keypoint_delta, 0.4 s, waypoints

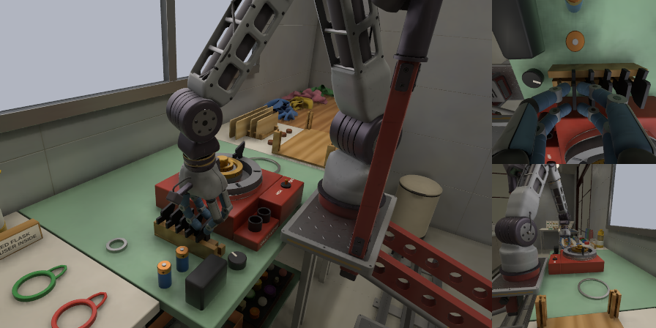R -56 413 571, 9 98 15, -87 0 50, 8, tips 18 -12 147, 18 12 146, -18 12 147, -18 -12 147. Base. Camera 486, 3 43 90, 100 -6 0

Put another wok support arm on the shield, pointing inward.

R500500501493501503507501495t500505500i500495500m500495500r500505500 B500500500
